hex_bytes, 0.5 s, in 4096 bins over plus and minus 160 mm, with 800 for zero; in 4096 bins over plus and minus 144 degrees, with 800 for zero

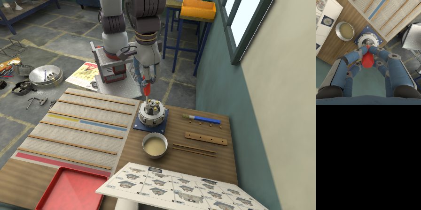R -21 363 412, 1 100 -1, -55 1 83, 1, tips 19 -9 146, 18 9 146, -18 10 146, -18 -9 146. Camera 626, 4 77 64, 100 -5 0

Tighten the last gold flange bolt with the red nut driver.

800800800800800800DA07FD7B27FE8008358068008358068007AC7FB
